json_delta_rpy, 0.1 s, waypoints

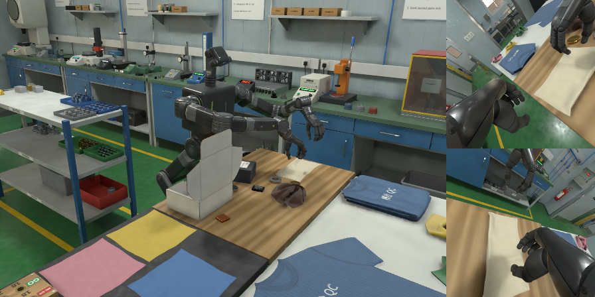R 533 85 912, 0 1 -100, 46 89 1, 36, tips 15 21 124, 21 72 125, 4 73 126, -13 73 121, -27 75 110. L 512 325 943, 8 -4 -100, -94 33 -9, 30, tips 15 -24 124, 21 -69 125, 4 -69 125, -13 -70 122, -27 -72 109. Base. Camera 1434 -1524 1659, -61 70 -36, 75 66 1

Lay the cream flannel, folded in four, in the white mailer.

{"right": {"position": {"x": 0.6, "y": 11.7, "z": -4.4}, "rotation": {"roll": 0.0, "pitch": 0.0, "yaw": 5.0}, "thumb": {"thumb_x": 0.2, "thumb_y": -0.4, "thumb_z": 0.0}, "index": {"index_x": 0.0, "index_y": 0.3, "index_z": 0.0}, "little": {"little_x": 0.1, "little_y": 0.2, "little_z": 0.0}}, "left": {"position": {"x": -0.2, "y": 0.2, "z": -1.0}, "rotation": {"roll": 0.0, "pitch": 0.0, "yaw": 0.1}, "thumb": {"thumb_x": 0.2, "thumb_y": -0.6, "thumb_z": 0.0}, "index": {"index_x": 0.0, "index_y": 0.9, "index_z": 0.0}, "middle": {"middle_x": 0.1, "middle_y": 0.9, "middle_z": 0.0}, "little": {"little_x": 0.0, "little_y": 0.8, "little_z": 0.0}}, "base": {"forward": -0.3, "left": -0.1, "turn_left": 0.0}}
